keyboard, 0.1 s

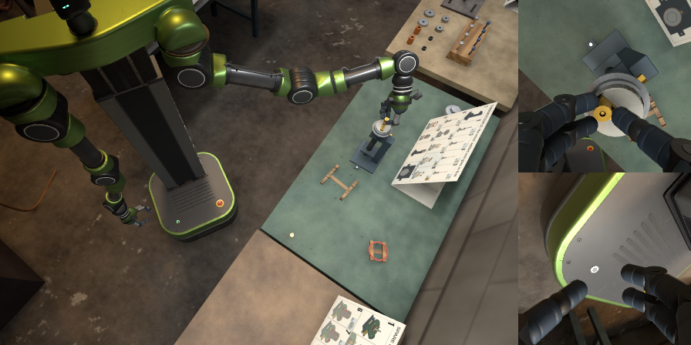R -644 1638 464, 47 84 26, 22 -40 89, 29, tips 0 -24 145, 12 23 147, -12 23 146. L 474 1018 667, 0 100 0, 17 0 -99, 11, tips 0 15 145, 12 -14 147, -12 -13 146. Base. Camera 2042, -2 92 40, 100 2 0

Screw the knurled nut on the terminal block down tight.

R> x1 L> d1 q11 index 0 -1 0
